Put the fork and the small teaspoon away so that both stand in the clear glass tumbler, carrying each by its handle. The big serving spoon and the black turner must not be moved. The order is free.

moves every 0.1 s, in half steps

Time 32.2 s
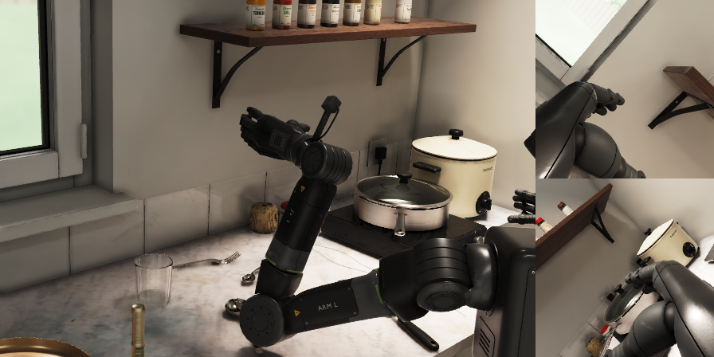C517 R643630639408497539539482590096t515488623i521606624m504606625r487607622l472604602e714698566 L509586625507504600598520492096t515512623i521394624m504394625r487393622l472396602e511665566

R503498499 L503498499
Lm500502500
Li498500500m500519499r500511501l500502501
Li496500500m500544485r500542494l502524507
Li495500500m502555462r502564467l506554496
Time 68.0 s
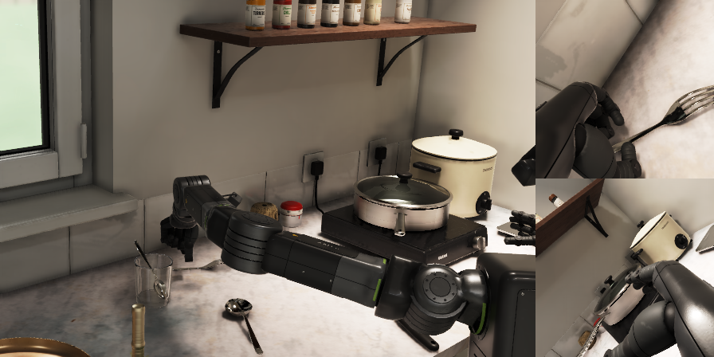C517 R643642640408497539539482590096t515488623i521606624m504606625r487607622l472604602e691719564 L461678658499600499528499404012t517472607i517433608m506457574r490460566l479461560e500627564

L497496496506508494500
hold
hold
hold
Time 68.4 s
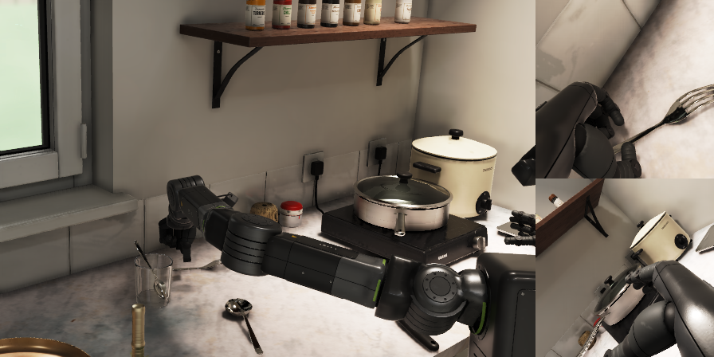C517 R643642640408497539539482590096t515488623i521606624m504606625r487607622l472604602e691719564 L461678658500600500526500403012t517472607i517433608m506457574r490460566l479461560e500628564

L499518502500502500500
L496540507500504500500
L495546504
L499532502
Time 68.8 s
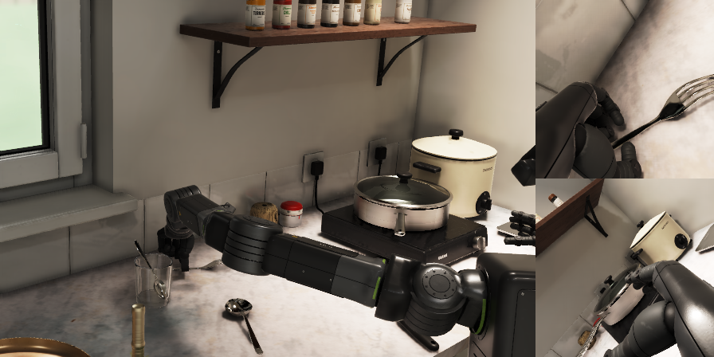C517 R643642640408497539539482590096t515488623i521606624m504606625r487607622l472604602e691719564 L460685659500600500524500403012t517472607i517433608m506457574r490460566l479461560e500629566

L501514498
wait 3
L503496499
hold
L503498499t500497500i500503500
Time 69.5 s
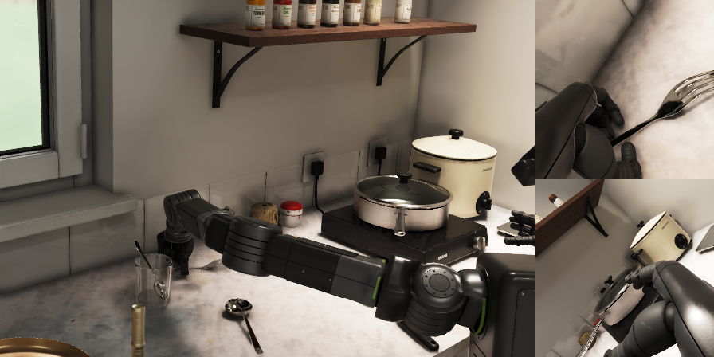C517 R643642640408497539539482590096t515488623i521606624m504606625r487607622l472604602e691719564 L460686659500600500524500403012t517472607i517434608m506457574r490460566l479461560e500630567

Lt500495499i501505500
hold
Lt500497500i501505500
Li500505500
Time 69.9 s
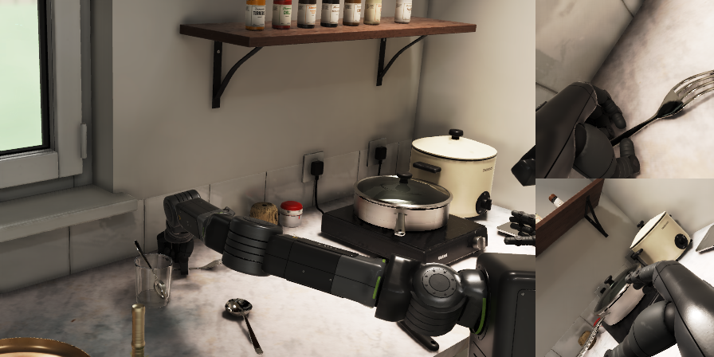C517 R643642640408497539539482590096t515488623i521606624m504606625r487607622l472604602e691719564 L460687659500600500524500403005t517468606i518439608m506457574r490460566l479461560e500630567

Lt500499500i500505500
Lt500498500i500505500
Lt500497500i501505500
Lt500497500i501505500
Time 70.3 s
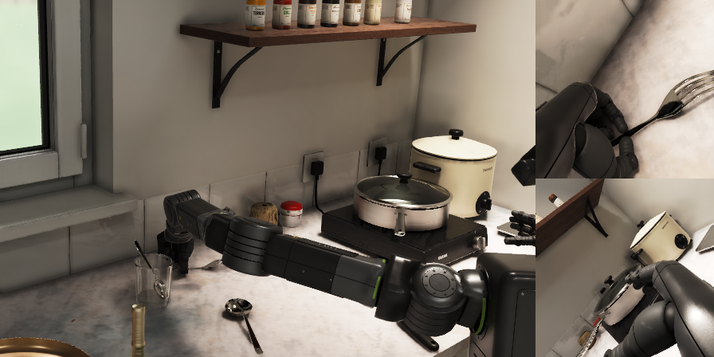C517 R643642640408497539539482590096t515488623i521606624m504606625r487607622l472604602e691719564 L460687659500600500524500403000t517465607i519445608m506457574r490460566l479461560e500630567

Lt500497500i501505500
Lt500500499i500501499
L502500496t500498498i500503497m500500498r500500498l500500498
Lm500500497r500500497
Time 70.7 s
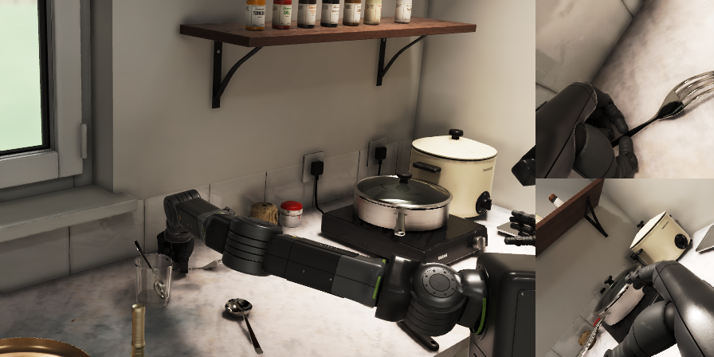C517 R643642640408497539539482590096t515488623i521606624m504606625r487607622l472604602e691719564 L460687659500600500524500403000t517465606i519446608m506457573r490460565l479461559e500630567

Lt501495498i501505497m500500497l501500497
Lm500500497r500500497
Lt501494498i501506497m500500497r500500497l501499497
Lt501496499i501505498m500500497
L504500497
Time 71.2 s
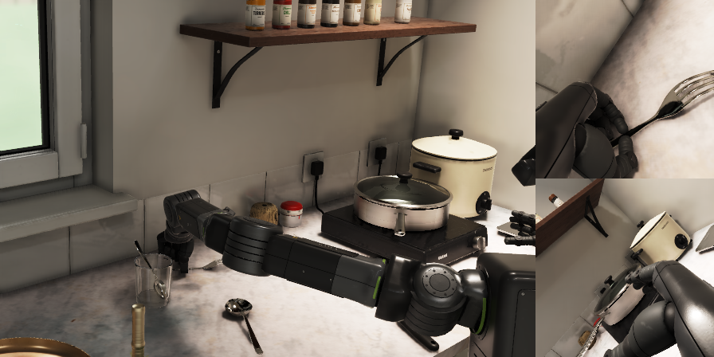C517 R643642640408497539539482590096t515488623i521606624m504606625r487607622l472604602e691719564 L460687659500600500524500403000t518464606i519446608m507457568r490460561l479460555e500630567

Lm500499498r500499498l500499499
hold
hold
L504486497496500512500
L505476498495500522500
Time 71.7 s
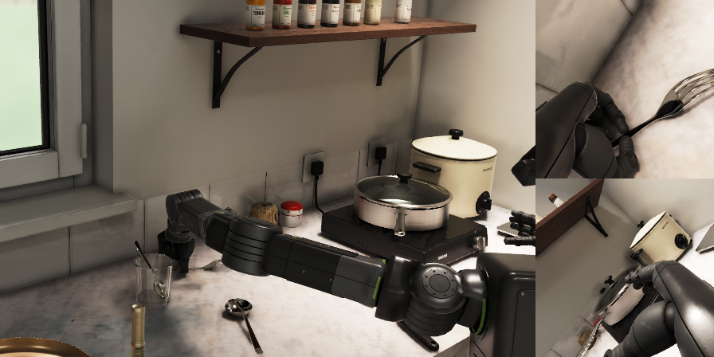C517 R643642640408497539539482590096t515488623i521606624m504606625r487607622l472604602e691719564 L460686659496600498524499403000t518465606i519446608m507456567r490459560l479459554e500630566

L507460499493500530500
L509454500493500535500
L512448502492500536500t501494497i501506496m500500499r500499499l500500499
L515446501492502536500
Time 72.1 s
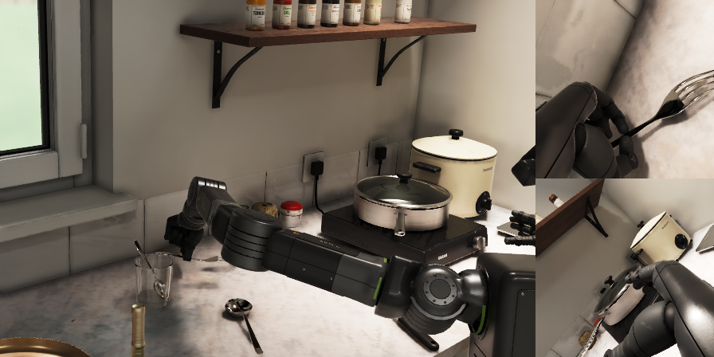C517 R643642640408497539539482590096t515488623i521606624m504606625r487607622l472604602e691719564 L461677659474596494524500403000t518465606i519446608m507456566r490458559l479459553e500626564

L515444501492500536500i501507496m500500497r500499498l500499498
L515446501490500536500t500495498i500505497
L519446503490500536500
L518444500490498536500t500493497i501506497
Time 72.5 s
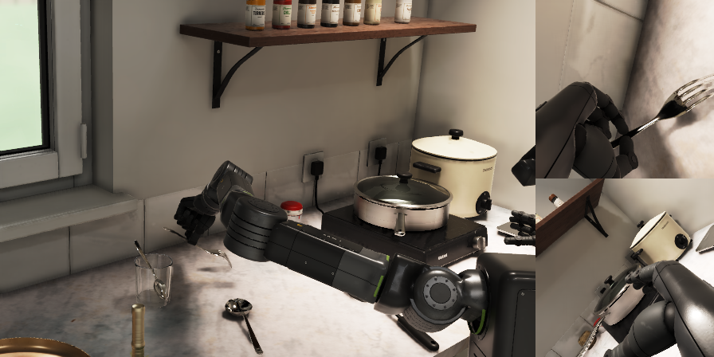C517 R643642640408497539539482590096t515488623i521606624m504606625r487607622l472604602e691719564 L463667660452587488524500403000t518465607i519447608m507456564r490458557l478458552e501621564

L510438485493490530500
L496432464495482522500m500499499r499499499
L482428440497474519500
L472426426497468519500
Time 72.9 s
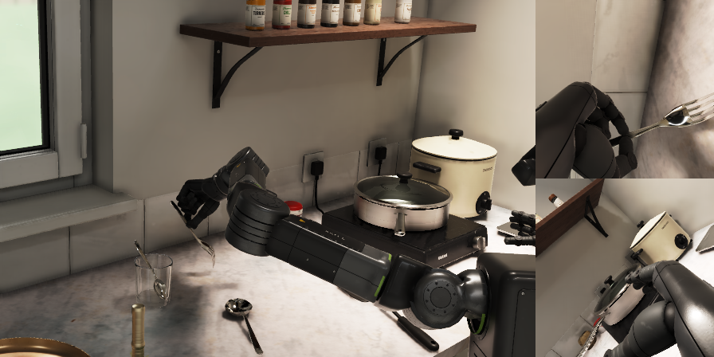C517 R643642640408497539539482590096t515488623i521606624m504606625r487607622l472604602e691719564 L461654652441578479536502407000t517465607i519448607m507455563r490457557l478458552e502617562

L466426419494466520500t502492496r500500499l500500499
L466428416491466520500
L462432414490464519500
L461434411490464519500e496500482
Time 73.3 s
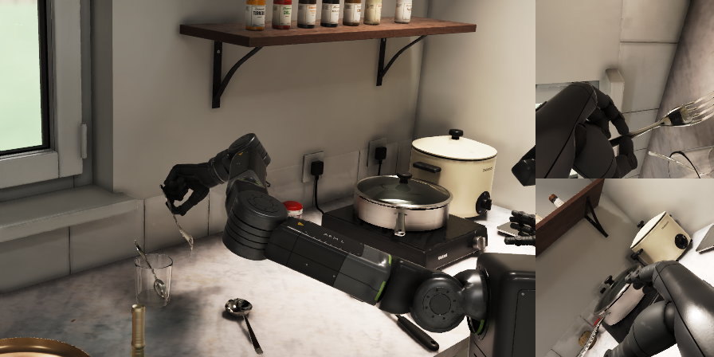C517 R643642640408497539539482590096t515488623i521606624m504606625r487607622l472604602e691719564 L453640635438569461556504417000t517465607i519448607m507455563r490457556l478458551e501616556

L459436410488464518500e497500485
L458438409485464519500
L459442410486466518500
L460448413484468517500
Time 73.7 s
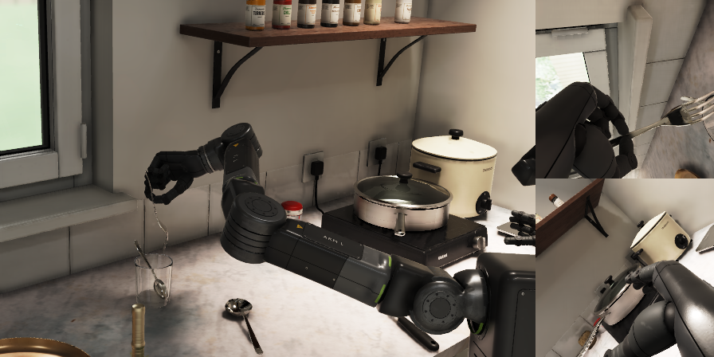C517 R643642640408497539539482590096t515488623i521606624m504606625r487607622l472604602e691719564 L445628617442558443573506432000t517465608i519448607m507455563r490457556l478458551e500616553

L465464422486470513500
L470482437487476511500
L482494461492486507500
Lt502492495i501504499
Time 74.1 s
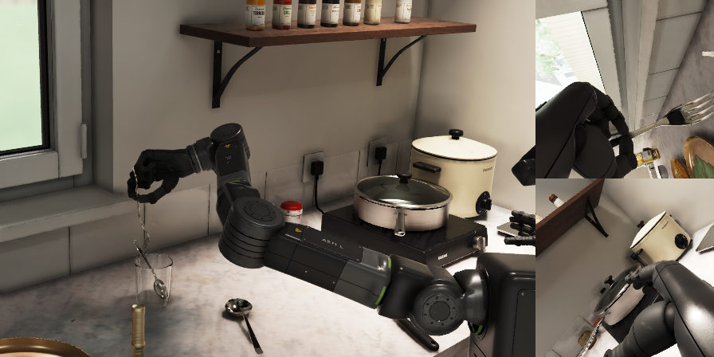C517 R643642640408497539539482590096t515488623i521606624m504606625r487607622l472604602e691719564 L440625606447550432581507442000t517465608i519448607m507455563r490457556l478458551e499617550

L502496496499498502500
hold
hold
L512498507500496500500
